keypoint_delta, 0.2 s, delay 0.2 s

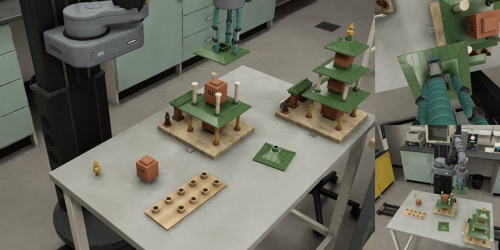R 131 594 1332, 0 100 0, -20 0 -98, 52. Camera 856, 0 57 82, 100 0 0

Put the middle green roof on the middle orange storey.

R481495392499499494501499505
